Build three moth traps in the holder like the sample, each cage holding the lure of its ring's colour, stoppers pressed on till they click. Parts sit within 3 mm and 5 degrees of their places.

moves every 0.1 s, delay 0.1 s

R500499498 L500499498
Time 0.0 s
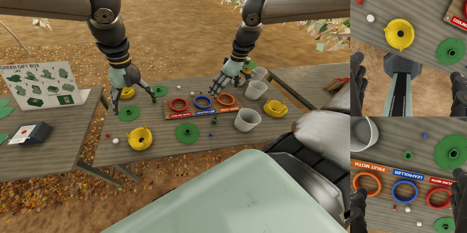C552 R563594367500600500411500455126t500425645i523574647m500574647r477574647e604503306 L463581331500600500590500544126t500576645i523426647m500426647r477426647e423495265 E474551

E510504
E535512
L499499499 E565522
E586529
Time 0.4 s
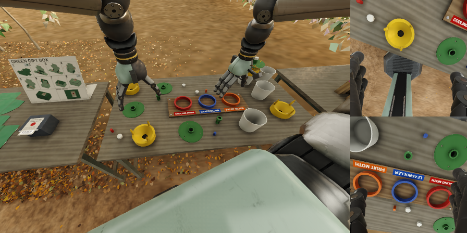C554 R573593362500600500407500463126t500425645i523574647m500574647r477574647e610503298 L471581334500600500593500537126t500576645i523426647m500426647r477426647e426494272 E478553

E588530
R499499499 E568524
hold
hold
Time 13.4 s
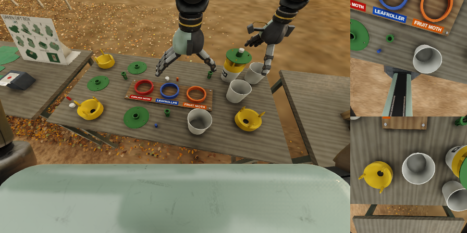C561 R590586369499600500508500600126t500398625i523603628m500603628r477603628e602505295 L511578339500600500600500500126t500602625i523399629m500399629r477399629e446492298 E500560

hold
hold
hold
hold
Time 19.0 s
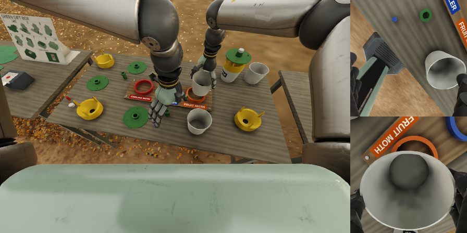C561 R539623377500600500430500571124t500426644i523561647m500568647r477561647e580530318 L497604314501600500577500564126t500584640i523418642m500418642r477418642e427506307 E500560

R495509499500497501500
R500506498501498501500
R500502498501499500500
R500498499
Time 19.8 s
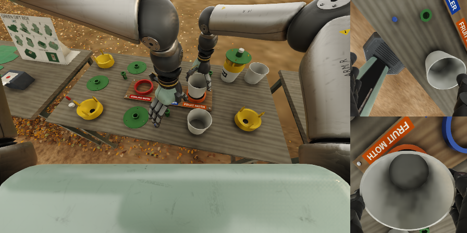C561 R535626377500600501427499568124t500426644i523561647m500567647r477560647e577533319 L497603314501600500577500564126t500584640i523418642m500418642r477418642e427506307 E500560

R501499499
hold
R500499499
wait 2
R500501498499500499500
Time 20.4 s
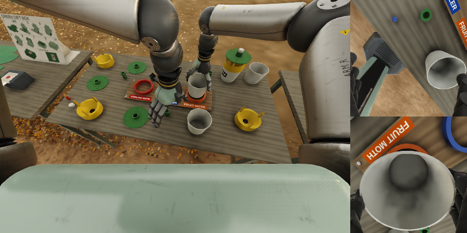C561 R535626378500600501427499568124t500426644i523561647m500567647r477560647e577533319 L497603314501600500577500564126t500584640i523418642m500418642r477418642e427506307 E500560

R500503498499500498500
R500505498
R500507498
R500508498
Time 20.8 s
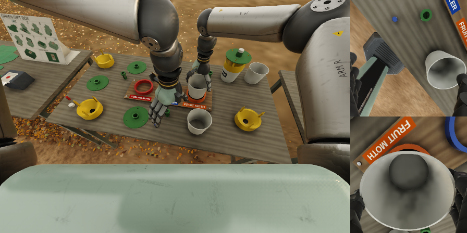C561 R535628377501600500427501568124t500426644i523561647m500567647r477560647e575534320 L497603314501600500577500564126t500584640i523418642m500418642r477418642e427506307 E500560

R500509498
R500510499
R500509499
R500506499
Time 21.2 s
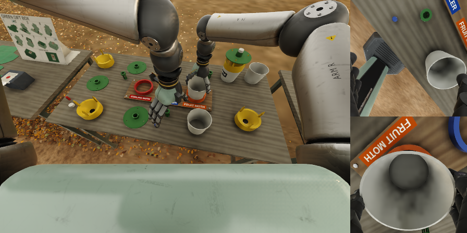C561 R535633377501600500427501568124t500426644i523561647m500567647r477560647e575536320 L497603314501600500577500564126t500584640i523418642m500418642r477418642e426506307 E500560

R500503499t500507503i500495501m500496502r500494501
R500502498t500502501i500498500m500499500r500498500
Rt500499500i500501500m500500501r500501500
R499500498m500500501
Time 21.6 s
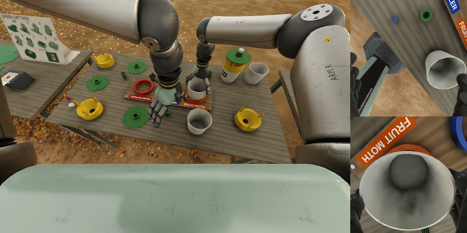C561 R535635377501600500427501568126t500424643i523561647m500569647r477561647e575538320 L497603314501600500577500564126t500584640i523418642m500418642r477418642e427506307 E500560

R499499499i500501500m500500501r500501500
Rt500500501i500501500m500499500r500501500
R500498499t500498500i500503500m500501500r500503500
R500493499t500496499i500509500m500506498r500509500
R500486498t500494497i500514498m500511496r500515498
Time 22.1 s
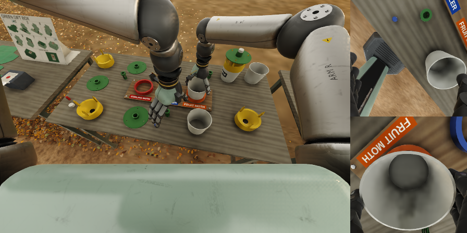C561 R535634377501600500427501568126t500422643i523563647m500571647r477563647e575537320 L497603314501600500577500564126t500584640i523418642m500418642r477418642e427506307 E500560

R502477497500497500500t500497498m500509496
R507470495500494500500t500504502i500502500m500500501r500502500
R519472486500492500500t500502501i500502499m500499500r500501500
R532479477500492500500t500498499i500505497m500503498r500504498e536483486
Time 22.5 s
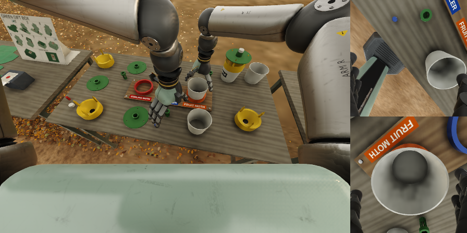C561 R536626376501600500424501565126t500419642i523576646m500580644r477576645e577532319 L497603314501600500577500564126t500584640i523418642m500418642r477418642e427506307 E500560

R539488473500493501500t500493496i500509495m500507495r500509495e542486482
R542494471499493501500t500494497 L502500499
R541499470499493500500m500503498 L506502500500497500500
R541502470500493500500 L512506501500495500500
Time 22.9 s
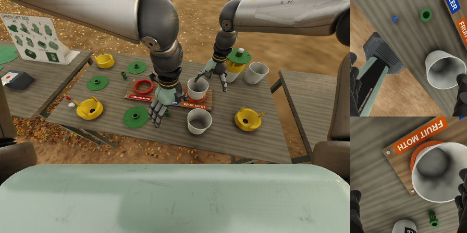C561 R552620366500600500417500555126t500416640i523582642m500583641r477582642e596526311 L497603314501600500577500564126t500584640i523418642m500418642r477418642e426506308 E500560

R541503471500493500500 L520511503500494500500
R541504471499492500500 L528515504501494500500e532508509
R540504471499492500500 L535519505501494500500
R540505470500493500500e531503471 L541522507500494500500
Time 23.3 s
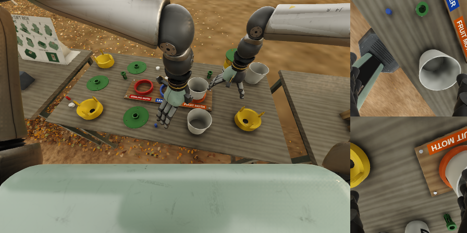C561 R570621354500600500411500546126t500414639i523584641m500584640r477584641e614527299 L505608315500600500571500570126t500584640i523418642m500418642r477418642e436509311 E500560

R540505471500493500500 L541524507500494500500
R540505471500493500500 L540523506501493500500
R538504471499493500500 L533518505501494499500
R537504473500493499500 L526514504501494499500
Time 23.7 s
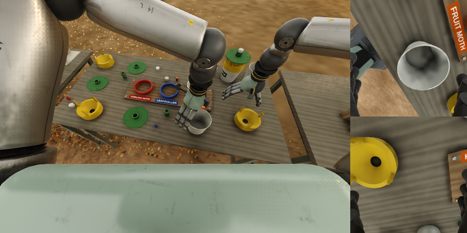C561 R587624341500600501407499536126t500414639i523584641m500584640r477584641e629530284 L523618319500600500564501577126t500584640i523418642m500418642r477418642e455517314 E500560

R531503476500492499500 L517510503500494499500
R524502481500492500500 L510506501500494499500
R517501487499493500500 L504502500
R510501492500494499500
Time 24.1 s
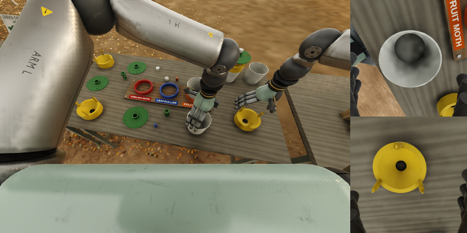C561 R601626332499600501403499524126t500414639i523584641m500584641r477584641e638535271 L532624320500600500557500582126t500584640i523418642m500418642r477418642e463522315 E500560

R504500496500496499500 L499499499
hold
hold
hold
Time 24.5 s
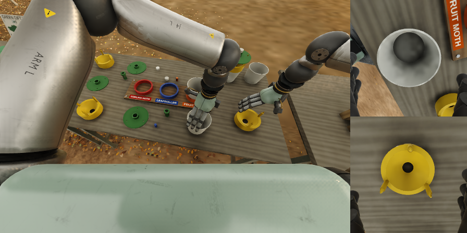C561 R605627330500600500402500518126t500414639i523584641m500584641r477584641e639537268 L533624321501600500556500583126t500584640i523418642m500418642r477418642e463522315 E500560

hold
hold
L498499499
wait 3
R498505499 L499505500
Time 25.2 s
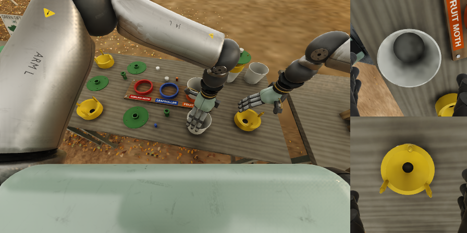C561 R605627330500600500402500518126t500414639i523584641m500584641r477584641e639536268 L532624320501600500556500583126t500584640i523418642m500418642r477418642e463522315 E500560

R498513500e499500504 L499512500501500501500
R499521500e499503505 L499520500
R499527500e500507505 L499525499t500497501i500503501m500503501r500503501
R499533499e500515507 L499524499t500494503i500506503m500506503r500506503
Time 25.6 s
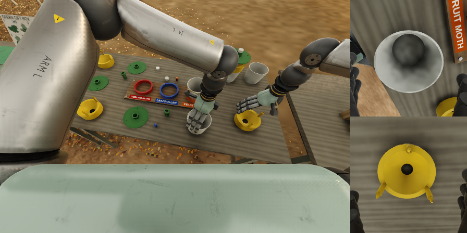C561 R604632330500600500402500518126t500414639i523584641m500584641r477584641e639537270 L532629321500600501556500583126t500584640i523418642m500418642r477418642e465525315 E500560

R499534499t500507504i500497502m500498502r500497502e501520506 L499520499t500491505i500509505m500509505r500509505
R499530498501500501500t500510506i500493504m500495504r500494504e500519504 L499514499t500490504i500510504m500510504r500510504
R499522499t500513505i500490505m500491505r500491505e499515504 L499507499t500491502i500510502m500510502r500510502
R499514499t500513503i500489504m500489504r500489504e498510505 L498502499t500493501i500510501m500510501r500510501
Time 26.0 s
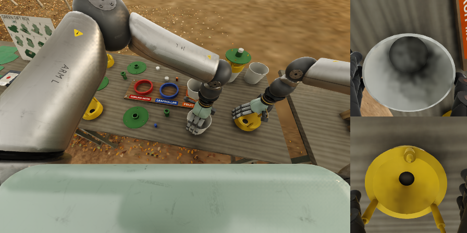C561 R604646330500600500402500518126t500418642i523581643m500583642r477582642e638544272 L532638321500600500556500583126t500577644i523426646m500426646r477426646e466530316 E500560

R499507499t500506501i500488502m500488503r500488503e498504504 Lt500507497i500510500m500499500r500510500
R499503499t500492496i500490501m500489501r500489501e498502503 Lt500508498i500503500m500501501r500503500
Rt500488495m500498501r500491500e499502501 Lt500502500i500498500m500503501r500498500
Rt500491496i500501500r500495500 Lt500492504i500499501m500508502
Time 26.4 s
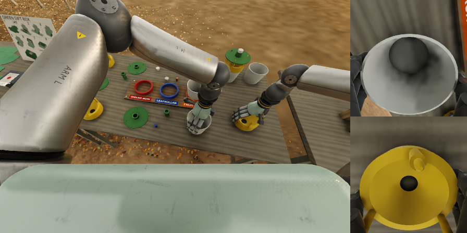C561 R604652330499600501402499518126t500426644i523568646m500571646r477568647e638547273 L532639321500600501556500583126t500578643i523437647m500428646r477437647e467531317 E500560

Rt500500501i500499500m500500501 Lt500490504i500502501r500502501
Rt500506504i500497501m500494501 L499494499
Rt500514507i500491501m500489501r500494501 L498489499t500490505i500507501m500511502r500508501
Rt500515507i500491501m500489501r500492502 L496480501t500490504m500512501
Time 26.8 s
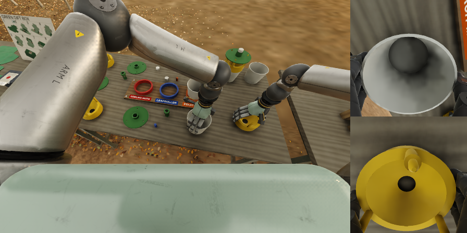C561 R604651330499600501402499518126t500418642i523566647m500570647r477564646e638547273 L532638321500600501556499583126t500575644i523436647m500431647r477436647e466530316 E500560

Rr500491502 L493472504m500510501
L483468512i500504500m500508501e482478498
L473469521e474478498
L465474528e469483499
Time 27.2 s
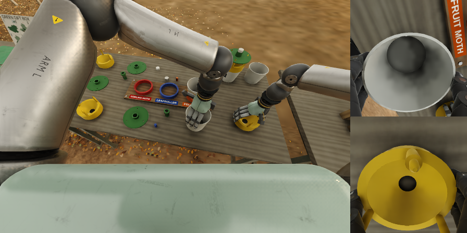C561 R604651330500600501402499518126t500420643i523564646m500568646r477564647e638547273 L528627324500600501556499583122t500575645i523438647m500435646r477438647e461523316 E500560

L460481532e467488500
L458487534e469491500
L458492534e471494499
Rt500512505 L457495534
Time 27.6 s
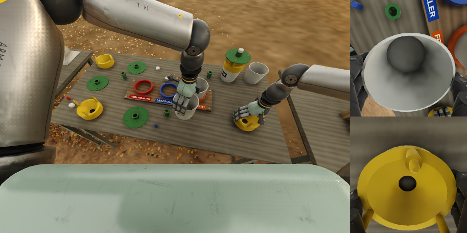C561 R604651330500600501402499518126t500420643i523564646m500568646r477564647e639547273 L513619337500600501556499583122t500574645i523438647m500435646r477438647e447517315 E500560

L458496533t500492503
L457498534
L457500534
L458501534
